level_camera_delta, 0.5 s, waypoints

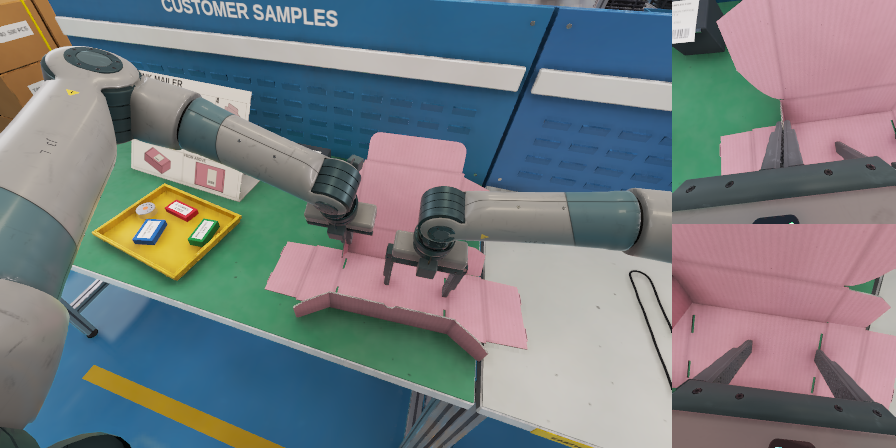R 178 593 403, 4 98 17, 97 0 -25, 116. L 25 542 496, 11 90 42, 97 0 -25, 2. Base. Head 14 45. Camera 610, 0 71 71, 100 0 0

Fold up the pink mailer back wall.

R500522498500500500501 L493510476547500488498 B500500500
